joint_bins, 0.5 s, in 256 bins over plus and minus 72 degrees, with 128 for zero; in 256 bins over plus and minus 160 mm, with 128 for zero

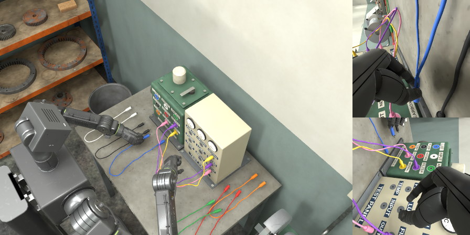R joints 27 56 -28 137 50 -63 -33, 469 -167 211, 65 -14 -74, 21 98 0, 9, tips 13 24 105, 13 54 105, 6 36 62, -9 33 56, -18 33 50. L joints 14 55 -48 114 44 -20 -63, 473 149 29, 79 -5 -61, 6 100 0, 0, tips 13 -31 105, 14 -48 106, 6 -37 56, -8 -34 50, -18 -34 46. Torso joints 792. Base. Camera 74 -689 1464, 35 47 -81, 80 -60 -1

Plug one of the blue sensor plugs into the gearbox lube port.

128 128 128 128 128 128 128 27 128 128 128 128 128 128 128 128 128 128 128 128 128 128 128 125 132 133 137 125 124 134 0 128 126 127 128 131 127 128 128 127 128 127 126 128 128 127 128 128 128 128
